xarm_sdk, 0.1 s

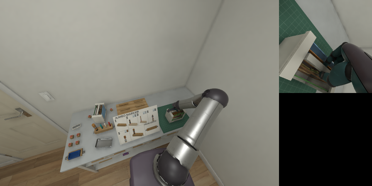R 531 -340 144, -13 -44 -89, 98 5 -17, 2, tips 14 35 124, 16 60 125, 6 45 62, -11 43 56, -22 42 51. Base. Camera 24 139 977, 70 -11 -71, -15 -99 0
arm.set_servo_cartesian([531.3, -339.9, 144.2, -169.2, 25.2, 97.3])
arm.set_gripper_position(21)
arm.move_thumb(14.0, 35.1, 124.1)
arm.move_index(15.7, 59.6, 124.7)
arm.move_middle(6.5, 45.3, 62.3)
arm.move_ring(-10.6, 42.8, 56.0)
arm.move_little(-22.0, 41.6, 51.2)
base.move(0.0, 0.0, 0.0)

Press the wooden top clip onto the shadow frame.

arm.set_servo_cartesian([530.2, -340.6, 160.4, -169.0, 25.3, 97.3])
arm.set_gripper_position(58)
arm.move_thumb(14.0, 31.1, 124.1)
arm.move_index(15.7, 63.6, 124.7)
arm.move_middle(6.4, 45.3, 62.1)
arm.move_ring(-10.8, 43.0, 55.8)
arm.move_little(-21.6, 41.6, 51.1)
base.move(0.0, -0.1, 0.0)
